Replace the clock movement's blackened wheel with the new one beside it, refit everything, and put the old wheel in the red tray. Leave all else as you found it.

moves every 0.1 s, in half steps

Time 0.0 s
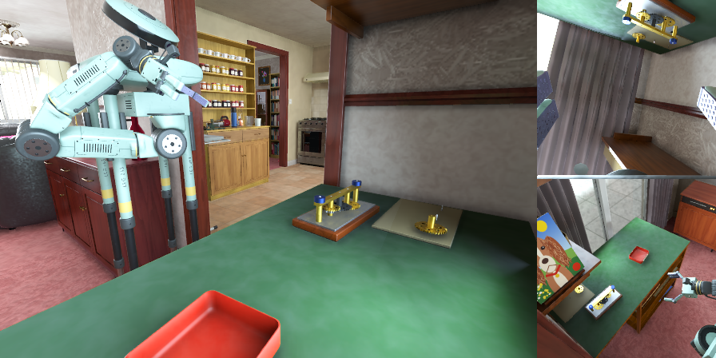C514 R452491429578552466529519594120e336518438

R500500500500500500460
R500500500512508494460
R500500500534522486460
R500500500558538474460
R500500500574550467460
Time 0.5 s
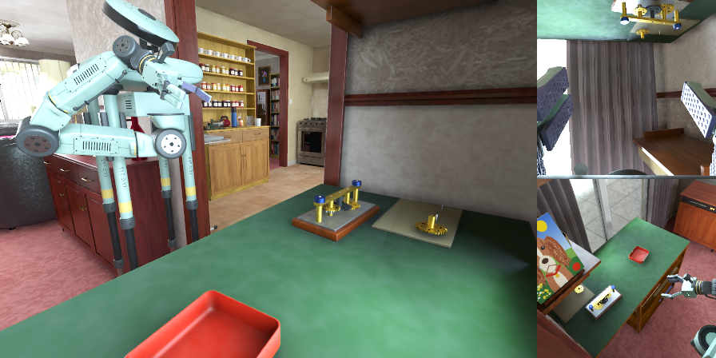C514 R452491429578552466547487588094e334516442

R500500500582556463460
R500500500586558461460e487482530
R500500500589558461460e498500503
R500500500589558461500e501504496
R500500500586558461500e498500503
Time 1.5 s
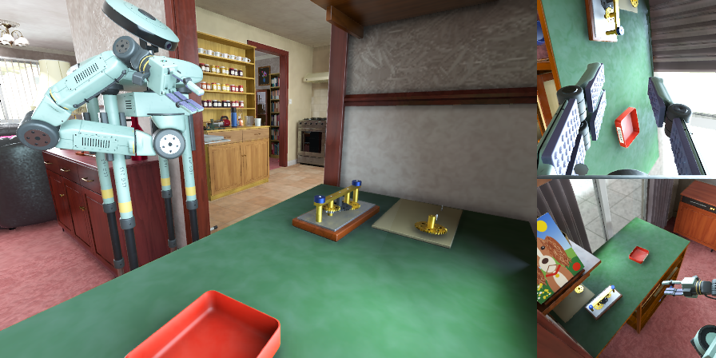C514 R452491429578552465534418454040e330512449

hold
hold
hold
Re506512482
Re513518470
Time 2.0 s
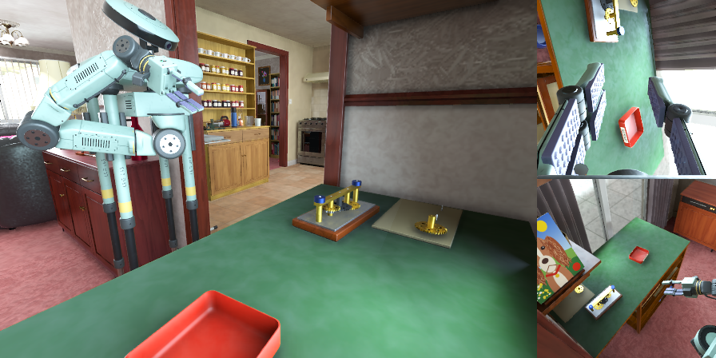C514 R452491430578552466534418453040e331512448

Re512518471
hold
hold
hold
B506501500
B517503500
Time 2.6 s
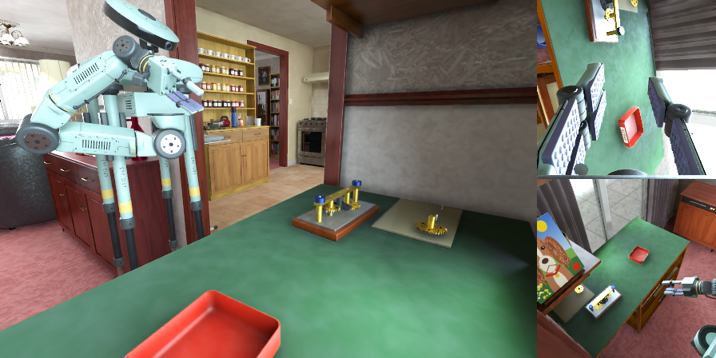C514 R452491429578552466533418453040e333514444

B532506500
B545508500
B554509500
B560511500
B563511500
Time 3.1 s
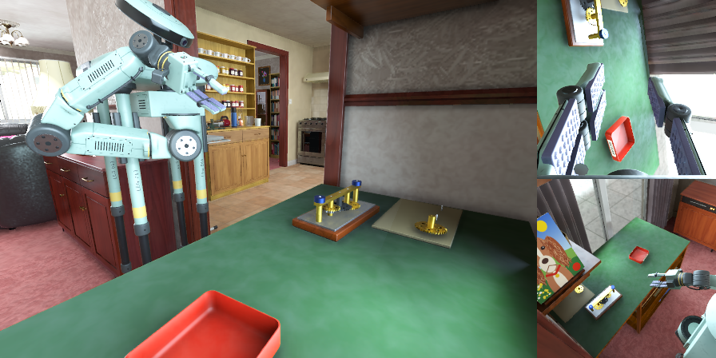C514 R472491416578552466534418453040e352514431

B564512500
B560511500
B554510500
B544507500
R496498502 B533505500
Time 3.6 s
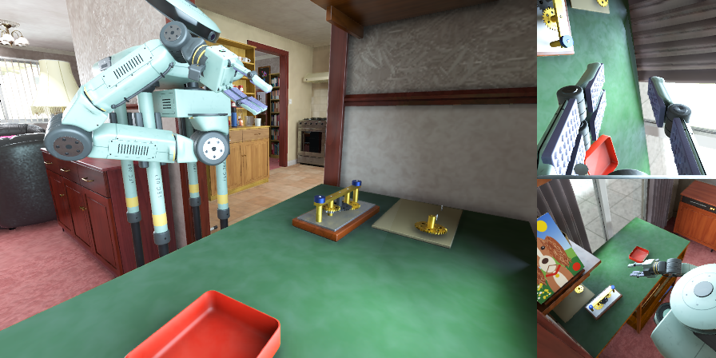C514 R497491399578552466534418453040e378514414

B519503500
hold
hold
hold
hold
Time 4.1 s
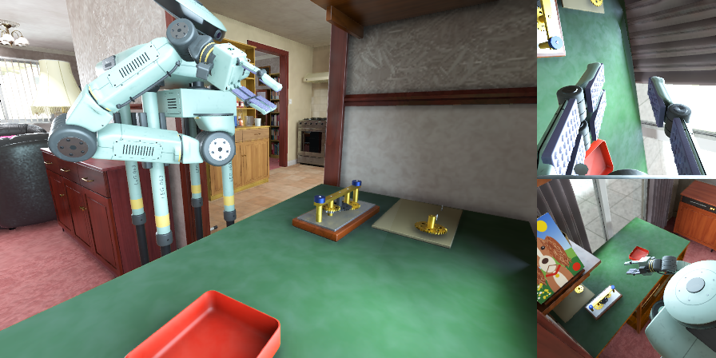C514 R501491397578552466534418453040e381514412

hold
hold
R503506500502500504497
R510516500504500508497
R518530499508500516500
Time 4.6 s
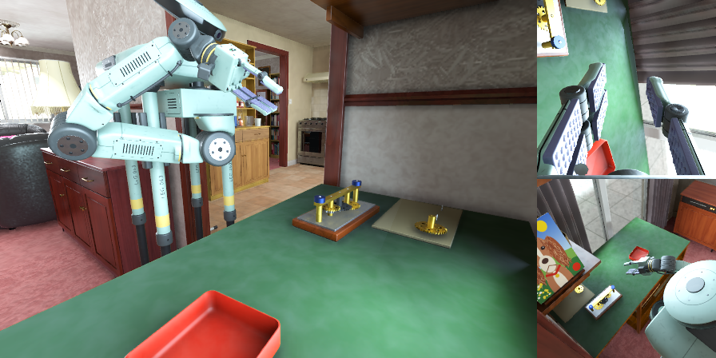C514 R502492396577554466536420452037e382512411

R526542500511502524500
R531548499514502531500
R534552499517502534500
R535556497517502534500
R535556497517502534500e560434466
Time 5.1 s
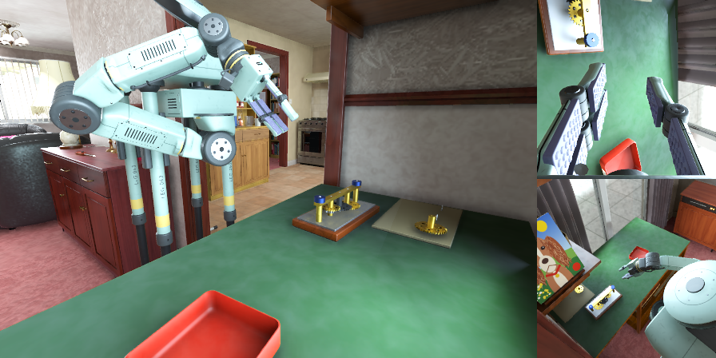C514 R510505396559577474554439442037e391495406

R534556499516502535500e573454446
R534554499516502535500e587476428
R534556499514502534500e594486429
R536556500516502535500e597490434
R536554500515502532500e597494444
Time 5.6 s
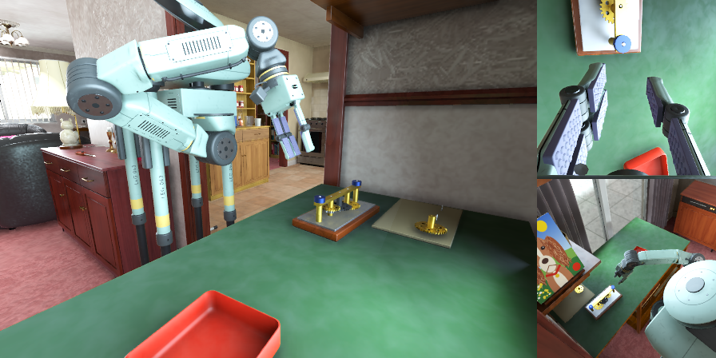C514 R519520396532594486568467435037e414488390

R535554497515502532500e602504445
R532554498514502534500e601512449
R531550499514502531500e591506465
R526538500510500526500
R517526501506500518500
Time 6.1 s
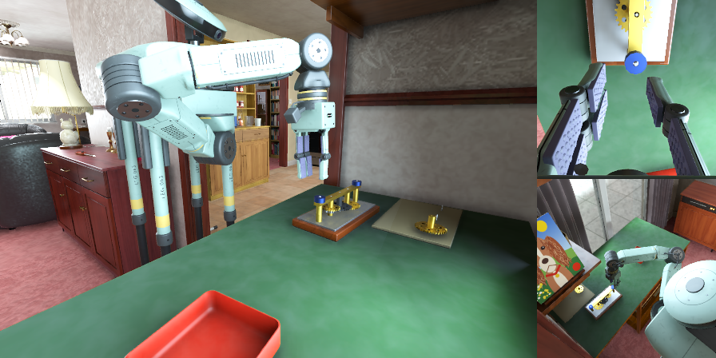C514 R527533395504600498573496431037e437488379

R509514502
R503506500502502501500
R500500500500500500500
R500500500
R500500500500500500500
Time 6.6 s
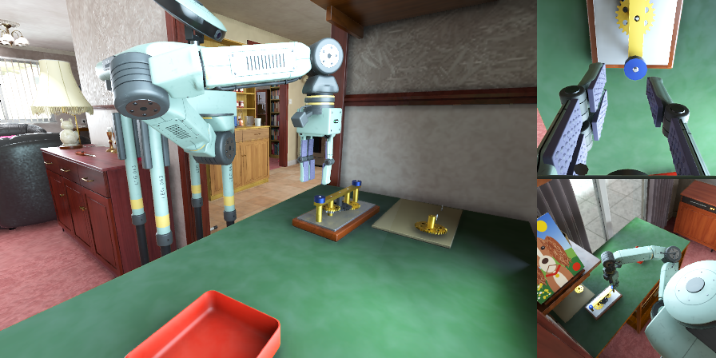C514 R528535395500600500573500431037e441488379

hold
R500500500
hold
R503506500500500500497
R504516498
R509530495
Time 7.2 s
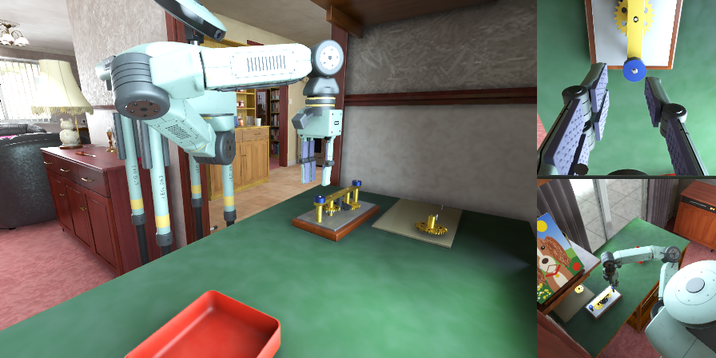C514 R529536395500600500572500431034e441488379

R513544493
R512548491
R507538495
R501522498
hold
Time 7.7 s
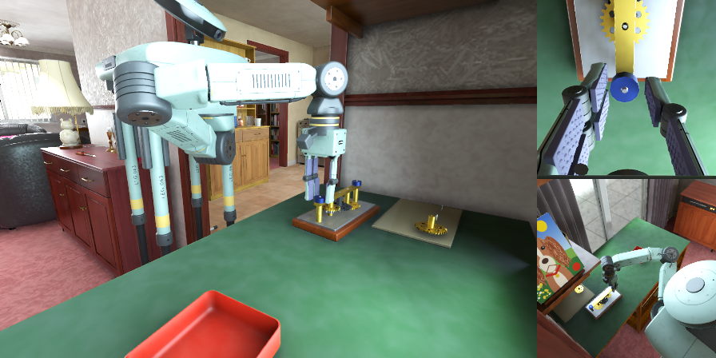C514 R531546394500600500572500431034e442492377

R500502500
R500500500
R500500500500500500479
hold
hold
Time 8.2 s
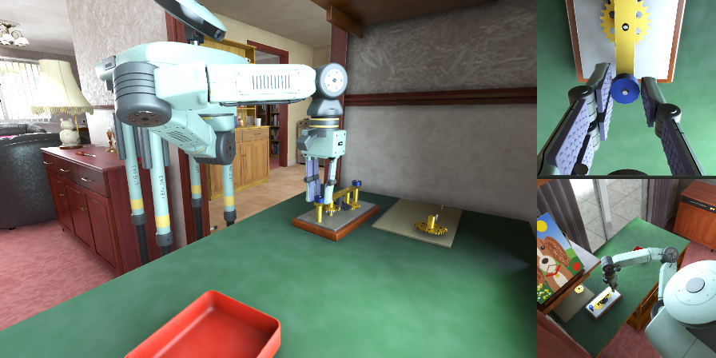C514 R531546394500600500572500431025e442492377

hold
hold
hold
hold
hold
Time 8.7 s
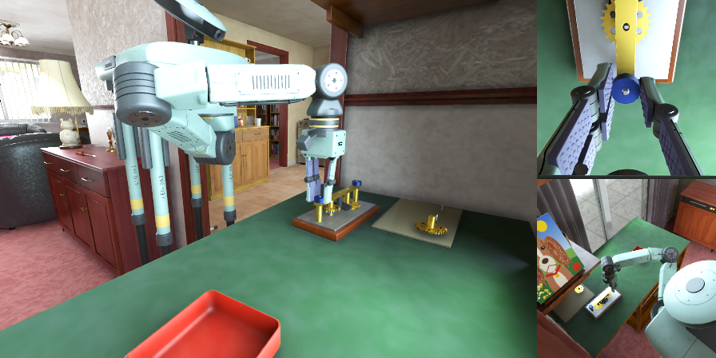C514 R531546394500600500572500431024e442492377

R501500498500490500500
R501500498500472500500
R503500500500444500500e508530486
R502500501500414500500
R502500501500396500500
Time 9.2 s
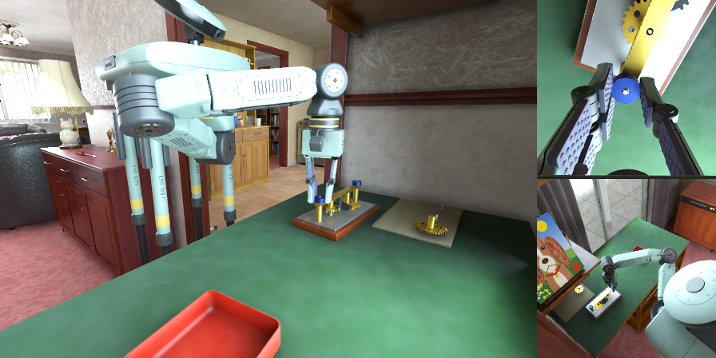C514 R531546394500600500596500470024e443497374

R502500501500392500500
R502500501500390500500e505518494
R502500501500390500500
R502500501500390500500e500500500
R502500501500388500500e500498500
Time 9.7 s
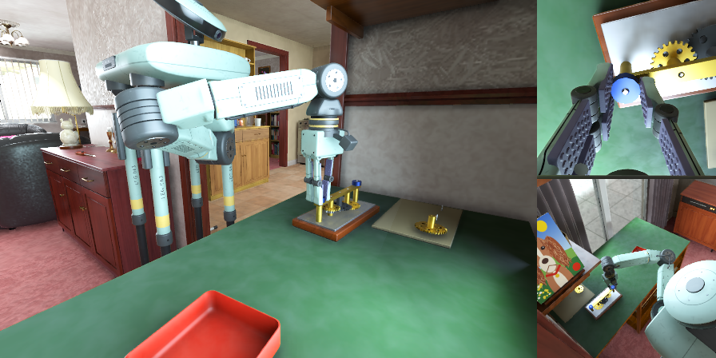C514 R531546394500600500578500563024e445503373

R502500501500390500500e496492502
R501500498500390500500e501504498
R502500501500388500500e501504498
R502500501500390500500e500500500
R502500501500390500500e499496502
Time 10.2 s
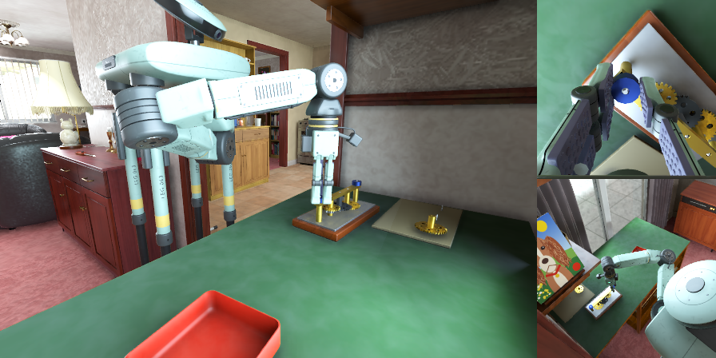C514 R530546394500600500492500600024e445502373

R503500500500388500500e497498500
R503500500500390500500e500498500
R503500500500390500500e500498500
R503500500500388500500e502508497
R503500500500388500500e500500500
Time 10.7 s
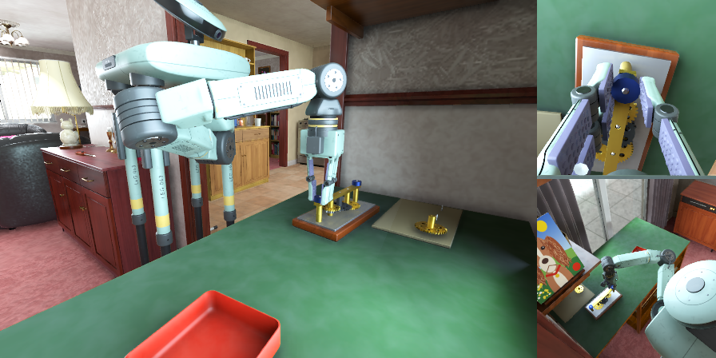C514 R530546394500600500413500549024e444503373

R503500500502390501500e501502498
R503500500502388501500e499492502
R503500500500390500500e501504498
R503500500500388500500e500492503
R503500500500390500500
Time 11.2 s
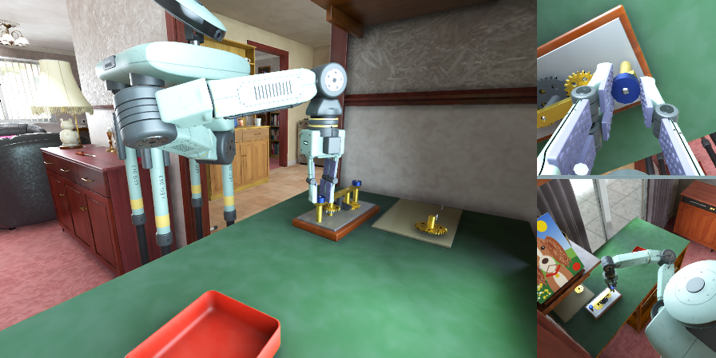C514 R530546394500600500411500454024e444502373

R503500500500390500500e500498500
R503500500500390500500e503500500
R503500500500388500500
R503500500500414500510
R502500501500452500508
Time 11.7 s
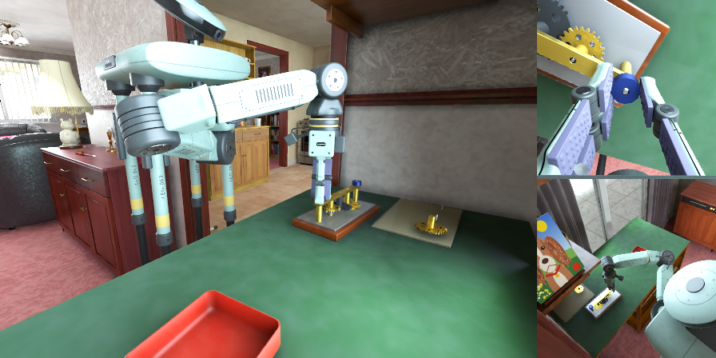C514 R531546394500600500477500403026e446506372

hold
hold
hold
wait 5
R498500499500546500500
R497500500500592500500e485460513
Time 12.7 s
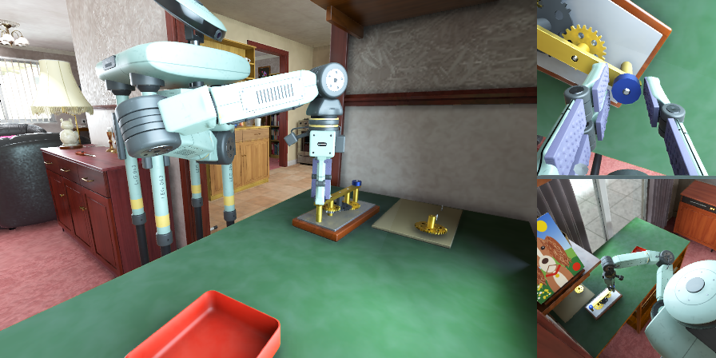C514 R530546394500600500468500405032e445505372

R499498502500612500500
R499498502500614500500
R500500500500616500500
R500500500500614500500e491470511
R500500500500616500500e495484506
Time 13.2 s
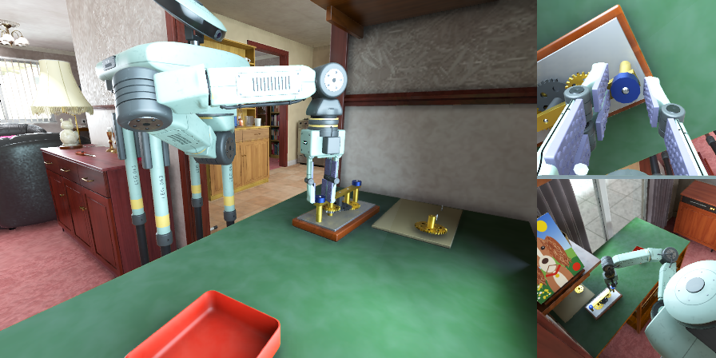C514 R530546394499600500403499478032e443494376

R500500500501614498500e498504499
R500500500500616500500e498496503
R500500500500614500500e500502500
R500500503500616500500e500500500
R502500501498616499500e500504497
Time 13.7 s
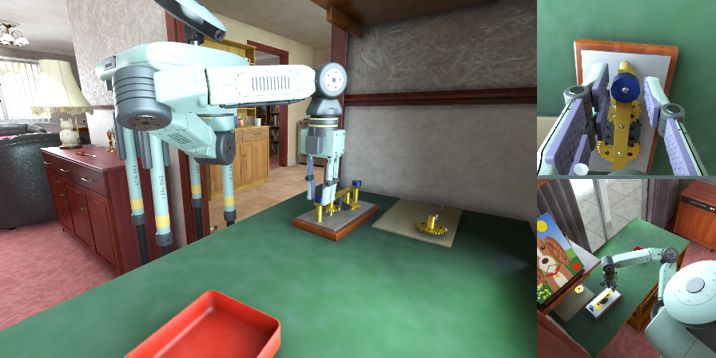C514 R530546394500600500430500571032e442494376

R500500500500616500500e500494503
R500500500500616500500e500500500
R500500500500614500500e502506497
R502500501500614500500e503500500
R502500501500616500500e502498501
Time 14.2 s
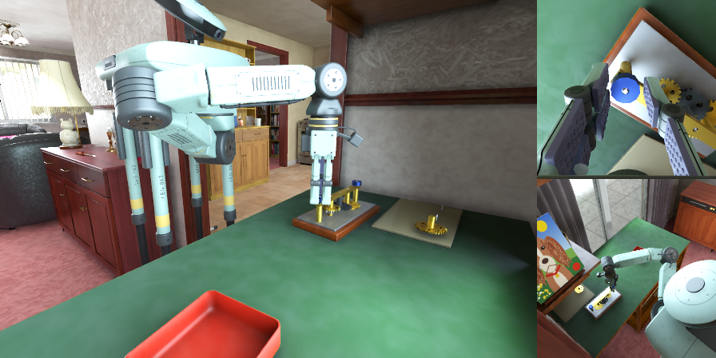C514 R530546394500600500525500597032e442494376

R501500498500616500500e500494503
R501500498500612500500e502506497
R501500498500616500500e499496502
R500500500500618500500e500502500
R498500499500616500500e499498502
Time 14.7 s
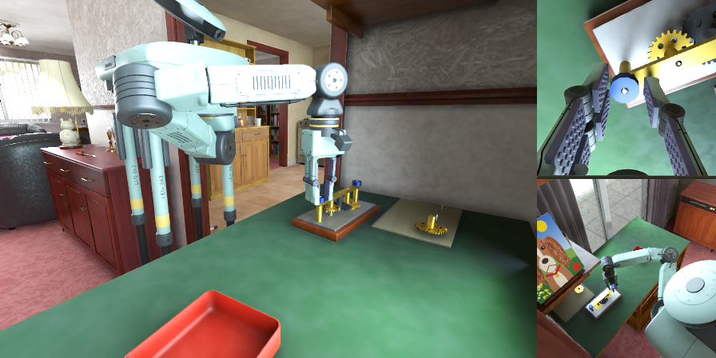C514 R531546394500600500596500528032e442493376

R500500500500614500500e500506497
R500500500500614500500e499496502
R500500500500616500500e500498500
R498500499500608500500
R498500499500570500500e499486507
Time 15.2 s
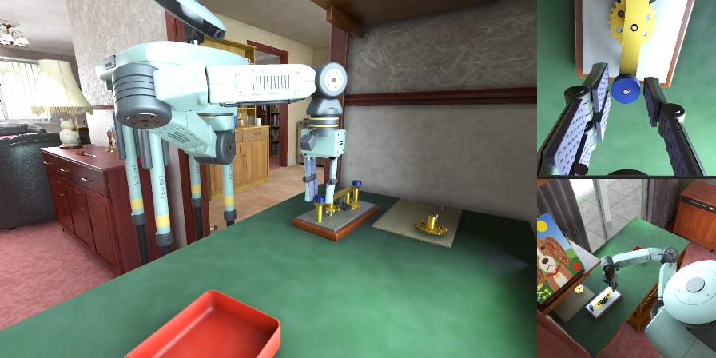C514 R531546394500600500574500433032e442492377

R500500500500526500500
hold
R501500498500500500485
R500500500
hold
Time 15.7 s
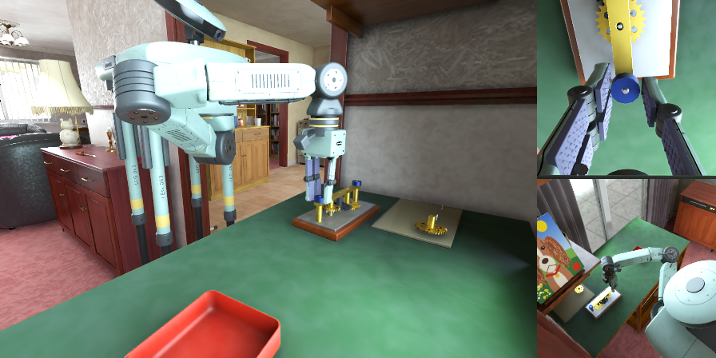C514 R531546394500600500566500425025e442491377

hold
hold
hold
R500500500500500500490
hold
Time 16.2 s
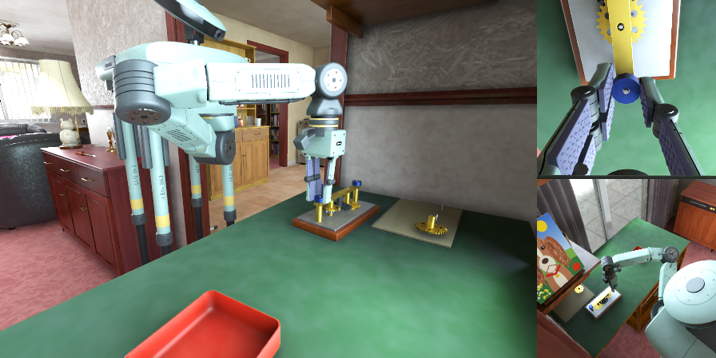C514 R531546394500600500566500425024e442491377

R500500500500492500500
R500500500500454500500
R500500500500412500500
R500500500500388500500
R500500500500386500500e513552480
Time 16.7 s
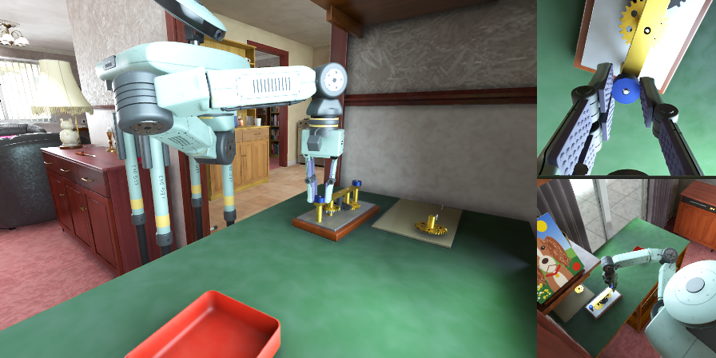C514 R531546394500600500594500467024e443497375

R500500500500384500500e512544484
R500500500500388500500e504514495
R500500500500386500500e501504498
R500500500500382500500e499496502
R500500500500384500500e500500500
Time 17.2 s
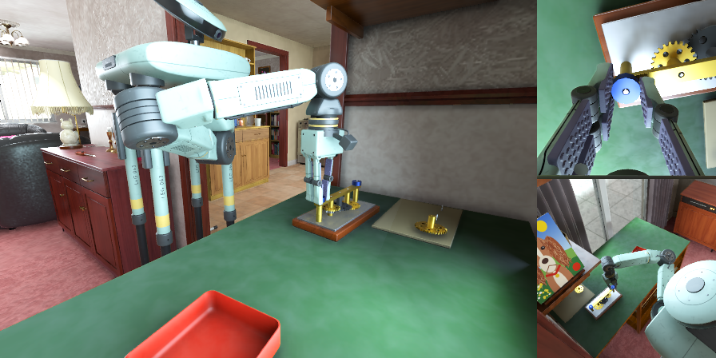C514 R530546394500600500577500564024e444502373

R500500500500384500500e499496502
R500500500500386500500e501504498
R500500500500386500500e502496501
R500500500500384500500e500500500
R500500500500384500500e499496502
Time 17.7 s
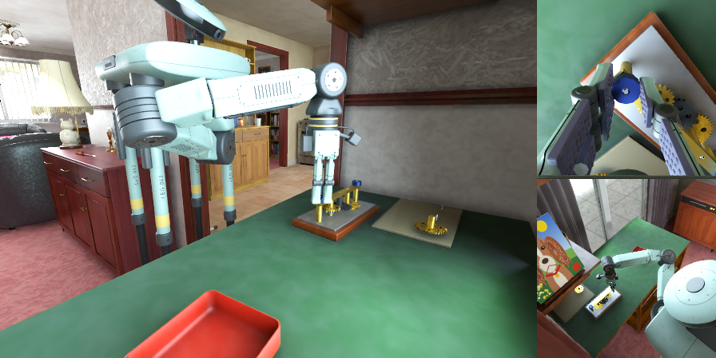C514 R530546394500600500484500599024e444502373

R500500500500386500500e503502500
R500500500500386500500e502496501
R500500500500384500500e503502500
R500500500500384500500e499496502
R500500500500386500500e503502500
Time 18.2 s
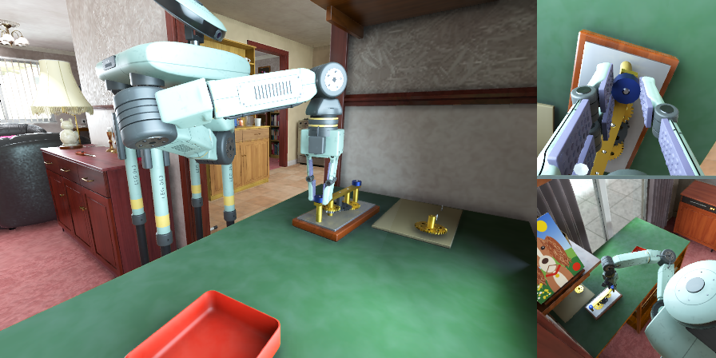C514 R530546394500600500407500537024e444502373

R500500500500386500500e500500500
R500500500500386500500e501504498
R500500500500384500500e499496502
R500500500500386500500e500500500
R500500500500382500500e499496502
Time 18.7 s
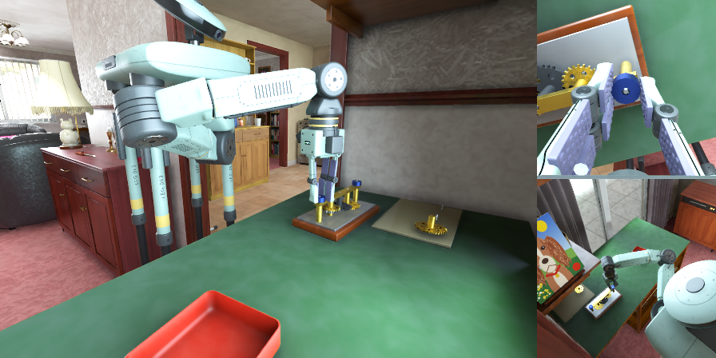C514 R530546394500600500419500441024e444502373

R500500500500384500500
R500500500500392500510
R500500500500430500508
R500500500500470500500
hold
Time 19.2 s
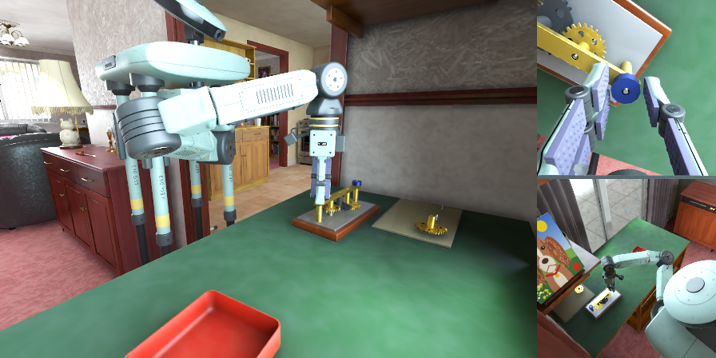C514 R530546394500600500479500402032e446507371

hold
hold
R500500500500546500500e491472508
R499500502500592500500
R497498500500614500500
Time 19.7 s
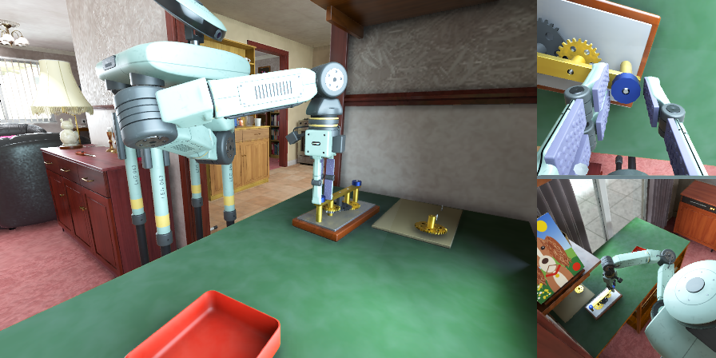C514 R530546394500600500442500419032e444502373

R499500502500616500500
R500500500500616500500
R500500500500616500500e493470512
R500498500500614500500e495484506
R500500500500614500500e498504499
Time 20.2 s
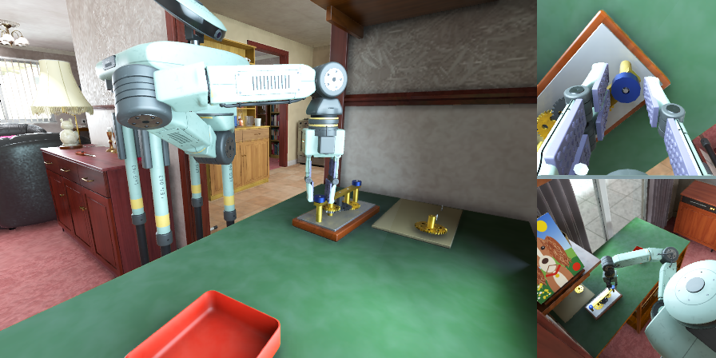C514 R530545394500600500400500509032e442493376

R500500500500614500500e498496503
R500500500498614499500e498502499
R500498500498614499500e500498500
R502500501500614500500e501502498
R502502501500614500500e500496503
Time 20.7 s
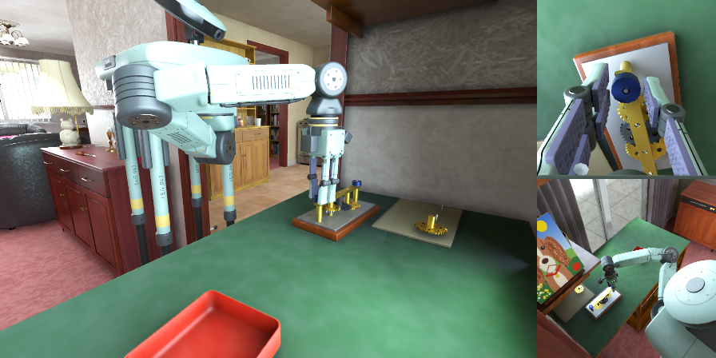C514 R530546394500600500455500590032e442493376

R502500501500614500500e500500500
R500500500500616500500e500506497
R500500500500614500500e498502499
R500500500500616500500e501508496
R500500500500616500500e499496502
